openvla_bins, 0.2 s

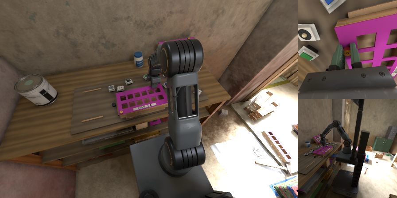R 34 -98 804, 0 58 82, 26 79 -56, 17. Base. Camera 677, 0 -57 -82

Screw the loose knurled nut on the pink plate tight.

128 128 128 129 179 200 0 128 128 128
